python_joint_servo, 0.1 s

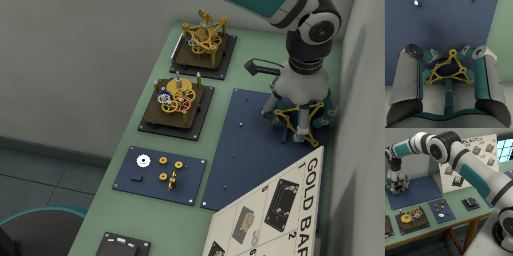R joints 9 69 55 0 55 -10, 752 -113 18, 0 0 -100, 100 1 0, 71, tips 0 -38 144, 35 -11 144, 29 37 146, -26 37 146, -45 -17 146. Torso joints 768. Base. Camera 421 -609 711, 14 61 -78, 95 -30 -6
arm.servo_j([0.162, 1.207, 0.968, -0.005, 0.964, -0.171])
arm.gripper.move(0.071)
arm.move_thumb(0.000, -0.038, 0.144)
arm.move_index(0.035, -0.011, 0.144)
arm.move_middle(0.029, 0.037, 0.146)
arm.move_ring(-0.026, 0.037, 0.146)
arm.move_little(-0.045, -0.017, 0.146)
torso.move(0.768)
base.move(0.000, 0.000, 0.000)

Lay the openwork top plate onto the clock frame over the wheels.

arm.servo_j([0.161, 1.191, 0.981, -0.003, 0.970, -0.171])
arm.gripper.move(0.054)
arm.move_index(0.032, -0.010, 0.143)
arm.move_middle(0.020, 0.028, 0.144)
arm.move_ring(-0.021, 0.029, 0.144)
arm.move_little(-0.033, -0.011, 0.144)
